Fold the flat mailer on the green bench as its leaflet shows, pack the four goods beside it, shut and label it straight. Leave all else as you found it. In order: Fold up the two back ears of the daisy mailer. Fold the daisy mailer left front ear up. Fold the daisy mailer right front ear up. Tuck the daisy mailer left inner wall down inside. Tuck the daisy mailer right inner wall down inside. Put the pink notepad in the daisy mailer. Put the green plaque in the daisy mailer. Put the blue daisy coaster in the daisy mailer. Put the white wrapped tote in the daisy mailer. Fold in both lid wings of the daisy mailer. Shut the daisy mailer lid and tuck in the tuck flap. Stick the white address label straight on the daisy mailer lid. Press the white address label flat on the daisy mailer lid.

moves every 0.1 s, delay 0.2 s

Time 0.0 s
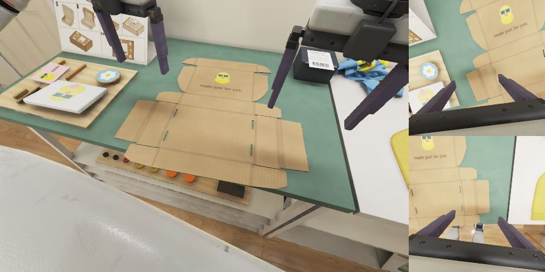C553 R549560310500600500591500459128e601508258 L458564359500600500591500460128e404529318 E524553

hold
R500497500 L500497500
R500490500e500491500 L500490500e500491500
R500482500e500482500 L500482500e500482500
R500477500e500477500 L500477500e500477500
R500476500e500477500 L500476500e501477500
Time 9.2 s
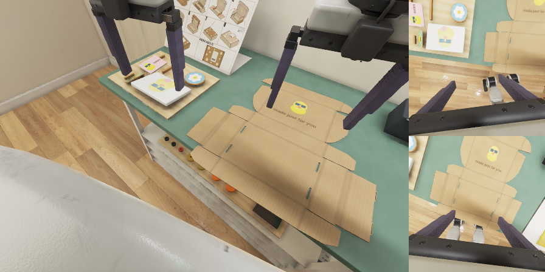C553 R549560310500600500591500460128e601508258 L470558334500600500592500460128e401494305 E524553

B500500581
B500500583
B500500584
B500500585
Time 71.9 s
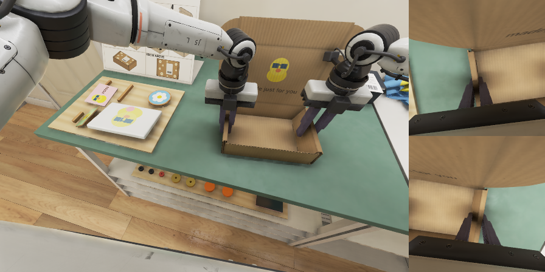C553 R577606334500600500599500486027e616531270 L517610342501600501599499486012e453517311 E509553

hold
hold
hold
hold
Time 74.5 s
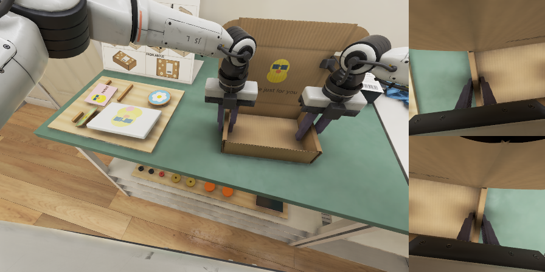C553 R577610333500600499599500486024e615532269 L517609342501600501599500486024e452516310 E509553

R502452494 L489453501
R504456486e508480488 L477460503500500500540
R507471472e515485479 L463478504501500500540
R511487458 L452494505502500500540
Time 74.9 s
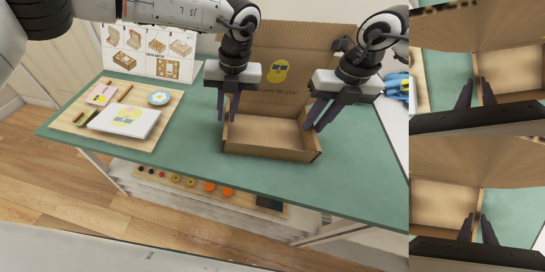C553 R578593331500600500599500486024e617524266 L513593343501600502599499486035e446507309 E509553

R513496451 L447501507503501501532e455491494
R513498450 L446502510504501501500e457492491
R513499450 L448503514505501501500
R512499454 L449504517505500501500
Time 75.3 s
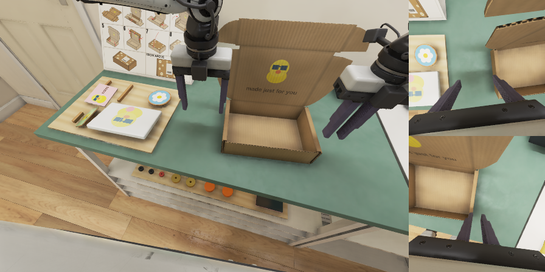C553 R583587313500600500599500486024e628524250 L493589346501600506599500485096e426502306 E509553

R507500471 L450505520505500501500
R502501490 L451505522505501501500
L451505522505501501500
L451505522505500501500e467514489
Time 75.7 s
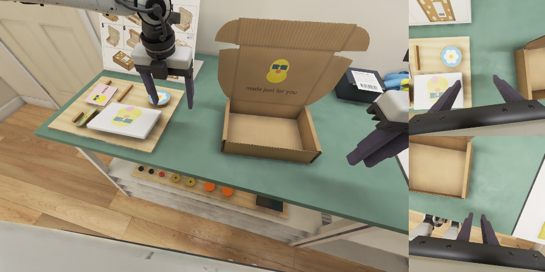C553 R587586298500600500599500486024e632525239 L470591353500599514599502484096e409504302 E509553

L451505522505500501500e470515489
L450505522505500501500e473511487
L451504522505501501500e474513486
L451504522505501501500e475519487
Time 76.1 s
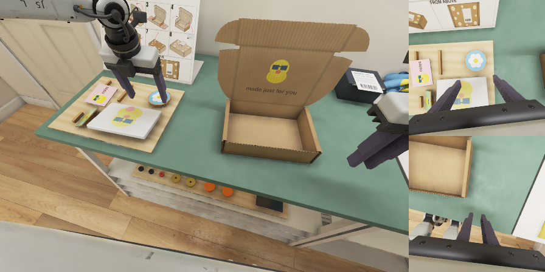C553 R587587298500600499599500486024e632525239 L449593363500598521599504483096e396510297 E509553

R500500500 L451505521505500501500e478517487
L451505522506500501500e483510488
L451504522506500501500
L451504522506501500500
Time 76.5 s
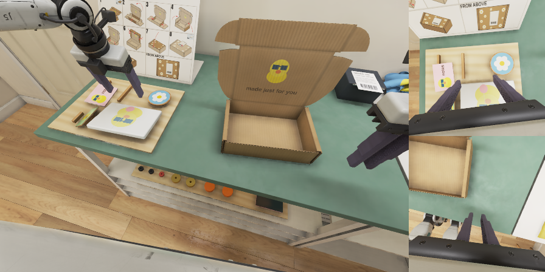C553 R587587298500600499599500486024e632525239 L428595372499596528598506483096e387516291 E509553

L451505522506501500500
L454505520505500501500
L472502513
L490500504
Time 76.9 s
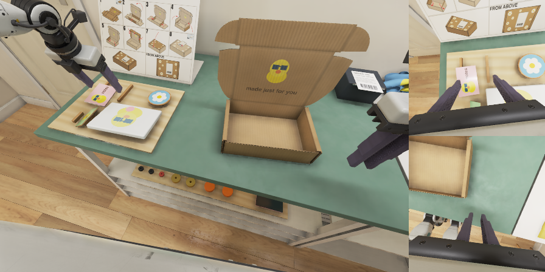C553 R587586298500600499599500486024e632525239 L406597382499593536598507482096e382521288 E509553

hold
hold
hold
hold
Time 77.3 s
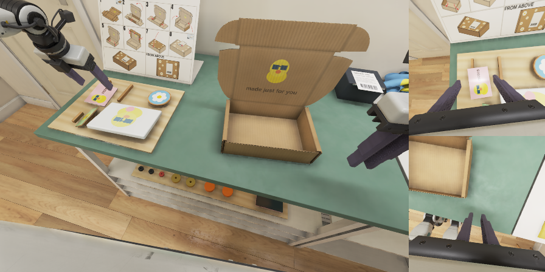C553 R587586298500600499599500486024e632525239 L401597384499593537598508482096e382521288 E509553

R500500499
R500499498
hold
hold
hold
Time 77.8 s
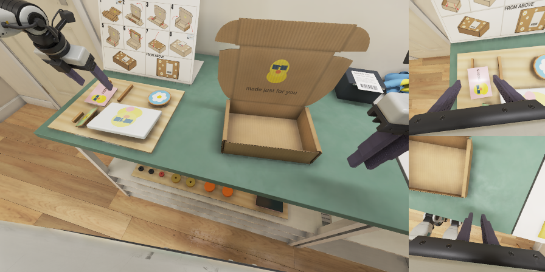C553 R587586297500600499599500486024e632525239 L401597384499593537598509482096e382521288 E509553

L501513501500499503500
L502524501500499505500
L502524500
L501515500
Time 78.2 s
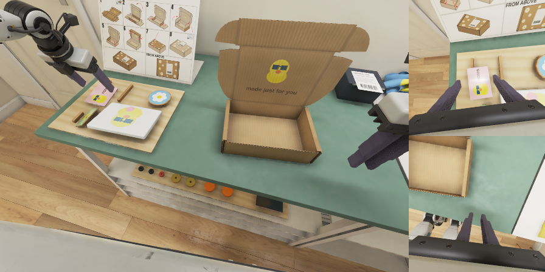C553 R587586297500600499599500486024e632525238 L402602384495593537598512483096e384522289 E509553

L500508500
hold
hold
L500500499500500500472
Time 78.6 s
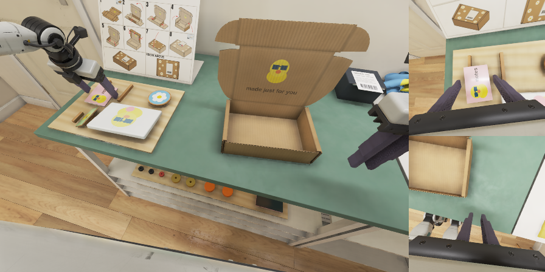C553 R587586297500600499599500486024e632525239 L402607384494593537598513483096e384524290 E509553

Le501497501
L500500500
hold
hold
hold
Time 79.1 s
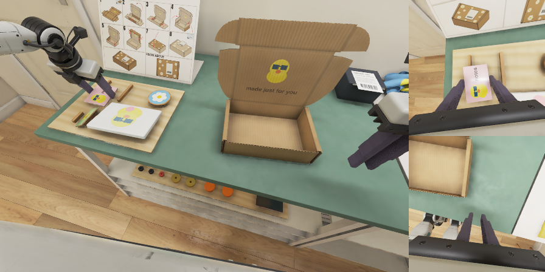C553 R587586297500600499599500486024e632525239 L402607384494593537598513483073e384523290 E509553

L500500500500500500493
L500500500500500500504
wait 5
L506480497
L515462493
L529466486
L541484480
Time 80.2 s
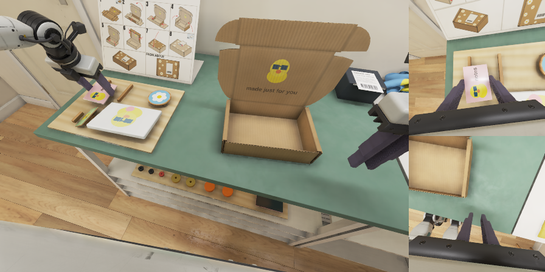C553 R587586297500600499599500486024e632525239 L405598382494593537598513483073e383520288 E509553

L547494478499499499500e505489502
L548495477499500498500e507489504
L548496477499500498500e508490505
L548497477499500498500
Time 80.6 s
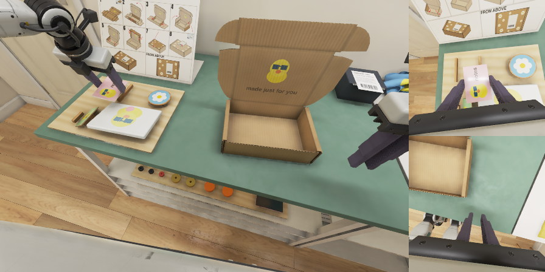C553 R587586297500600499599500486024e632525239 L424593373495593537598512484073e385515289 E509553

L549497477499500498500
L549496477499500498500
L548496477499500498500
L548497477499500498500e520489512
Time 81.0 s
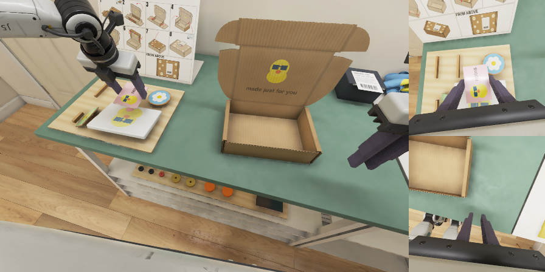C553 R587586297500600499599500486024e632525239 L445592363497593536598510484073e390512293 E509553

L548496477499500498500e524488513
L548496477499500498500e526489513
L548496477499500498500e528491513
L549496478499500498500e531492513
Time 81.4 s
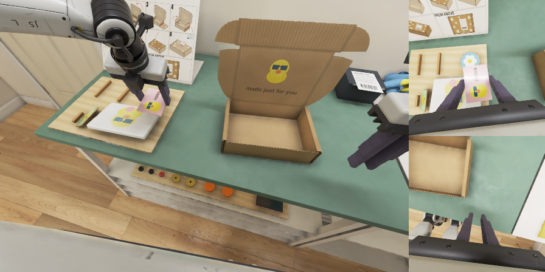C553 R587586297500600499599500486024e632525239 L466590353499594535599507485073e401507299 E509553

L549498480499500498500e535493513
L550499484500500498500e538495513
L552500489500500497500e541497512
L553501492
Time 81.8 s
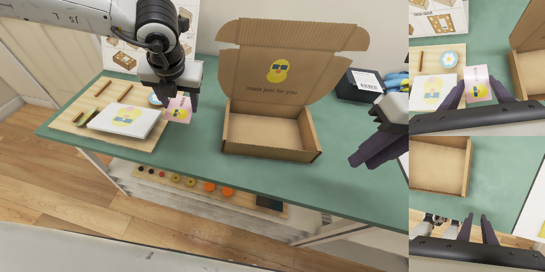C553 R587586297500600499599500486024e632525239 L487589345501594535599505485073e417504304 E509553

L553502494499500498500
L553502495499500498500
L553502495500500498500
L553502495501500498500
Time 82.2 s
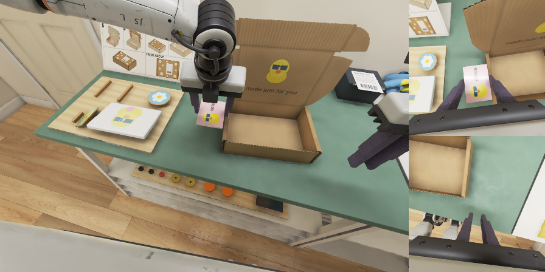C553 R587586297500600499599500486024e632525239 L511590342503594533599502486073e437505309 E509553

L553502495
L549501496
L531501497500501499500
hold
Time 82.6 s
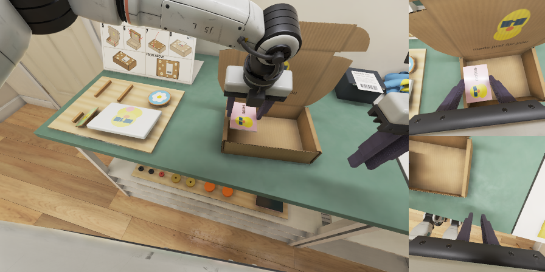C553 R587586297500600499599500486024e632525239 L533591339504594534599501486073e458509308 E509553

R499500500
hold
hold
hold
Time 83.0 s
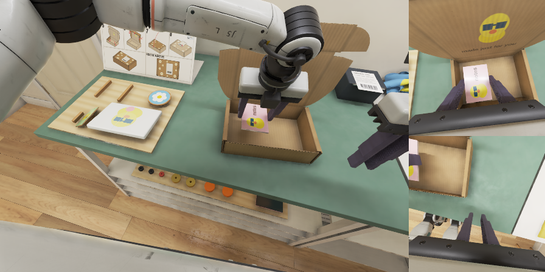C553 R587586297500600499599500486024e632525239 L536591339505594534599500485073e460510307 E509553

L500516500
L500533500
L501540501e508516502
L500537500e507516502
L500526500
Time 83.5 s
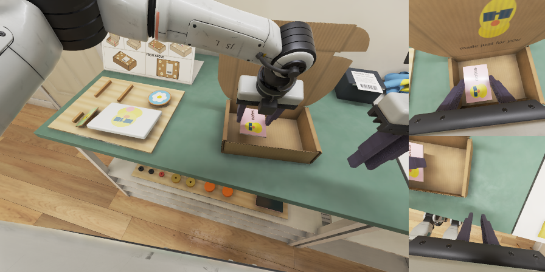C553 R587586297500600499599500486024e632525239 L536600339505594533599500485073e462515308 E509553

L500514500500500500510
L500505500500500500509
hold
hold
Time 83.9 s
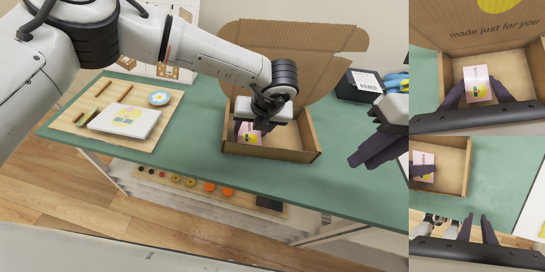C553 R587587297500600499599500486024e632525239 L536610339505594534599500485073e463519309 E509553

hold
hold
hold
hold
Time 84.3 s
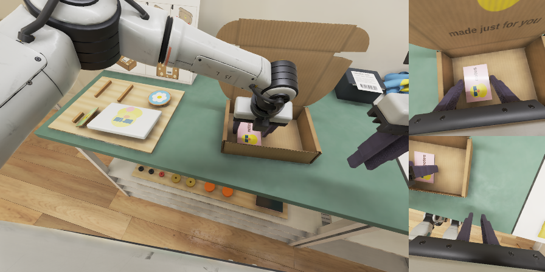C553 R587587297500600499599500486024e632525239 L536610339505594534599500485082e463519309 E509553

L500477500
L499455501
L492448502
L481457502500499500523
L466474505499497499500
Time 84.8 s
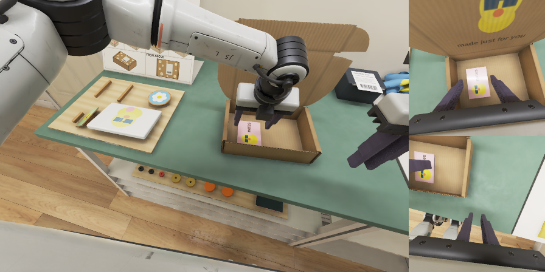C553 R587587297500600499599500486024e632525239 L534595340505594534599500485082e459511308 E509553

L452491507498494499500
L445500508496488498500
L445502508494484497500e452496499
L445502508494482496500
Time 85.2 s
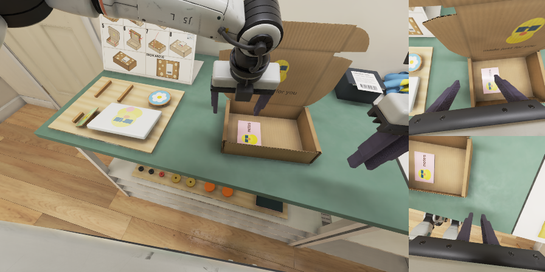C553 R587587297500600499599500486024e632525238 L516588342504595532600497495105e441506309 E509553

L445502508494482496500
L444503507494482497500
L444503507494482497500
L445504506494482497500
